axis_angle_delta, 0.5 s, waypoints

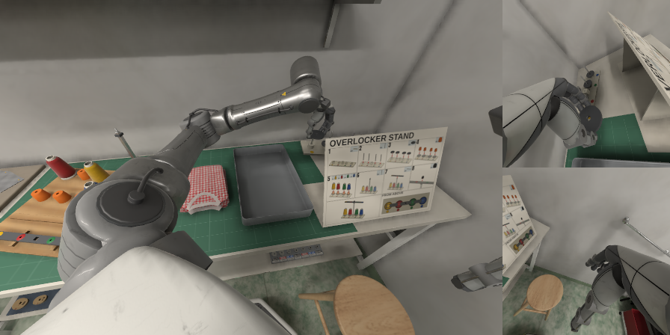R 349 -162 323, 0 0 -100, 54 -84 0, 104, tips 9 -10 133, 25 112 135, 7 113 135, -11 113 131. L 693 196 205, 0 1 -100, -94 35 0, 50, tips 13 -17 134, 26 -84 135, 7 -82 135, -11 -47 60. Base. Camera 119 52 551, 56 45 -70, 62 -78 0

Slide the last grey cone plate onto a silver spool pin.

right position: 0.0 0.0 0.0; thumb: 0.0 0.0 0.0; index: 0.0 0.0 0.0; middle: 0.0 0.0 0.0; ring: 0.0 0.0 0.0
left position: 1.7 0.5 0.8; rotation: -0.06 0.12 0.99 0.5; gripper: 3.5; thumb: 0.1 -1.4 -0.2; index: -0.1 0.7 -0.1; middle: 0.0 0.8 -0.2; ring: 0.0 0.1 0.0
base: 0.0 0.0 0.0
